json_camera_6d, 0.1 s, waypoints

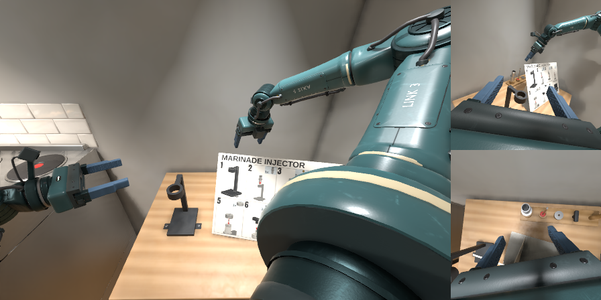R 88 -30 647, -12 57 81, 95 -16 26, 88. L -267 57 423, 80 -24 55, 60 42 -69, 89. Base. Head -49 32. Camera 1354, 0 -85 -52
{"right": {"position": [0.088, -0.030, 0.647], "rotation": [-0.276, -0.805, 0.525, 0.953, -0.159, 0.256], "gripper": 0.088}, "left": {"position": [-0.267, 0.057, 0.423], "rotation": [0.069, -0.878, -0.474, 0.597, 0.417, -0.685], "gripper": 0.089}, "base": [0.000, 0.000, 0.000], "head": [-0.855, 0.552]}

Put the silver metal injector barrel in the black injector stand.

{"right": {"position": [0.082, -0.008, 0.690], "rotation": [-0.273, -0.808, 0.523, 0.954, -0.156, 0.258], "gripper": 0.051}, "left": {"position": [-0.256, 0.068, 0.439], "rotation": [0.068, -0.879, -0.473, 0.598, 0.415, -0.685], "gripper": 0.050}, "base": [0.000, 0.000, 0.000], "head": [-0.844, 0.552]}
